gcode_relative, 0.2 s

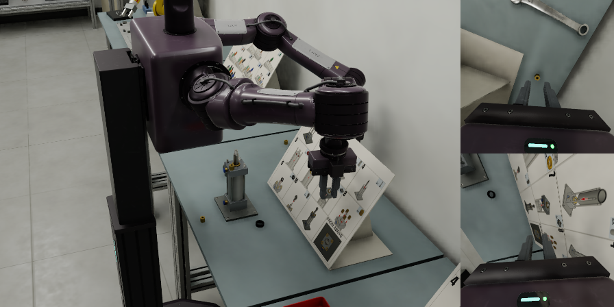R 371 -240 172, 0 0 -100, 99 -17 0, 19. L 583 37 62, 0 0 -100, 96 29 0, 27. Base. Camera -228 -1211 966, 28 81 -52, 95 -32 0

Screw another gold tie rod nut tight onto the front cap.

T2 G91 G1 X0.5 Y-1.7 Z-11.2 A0.0 B0.0 C0.3 S27.2
